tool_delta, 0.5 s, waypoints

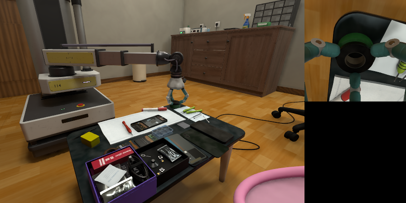R 130 307 793, 1 100 0, 30 0 -95, 49, tips 0 -32 134, 28 16 134, -29 16 134. Camera 599, 0 35 94, 100 0 0

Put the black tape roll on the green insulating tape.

R500500502500500500485t500503499i496497498m505497499
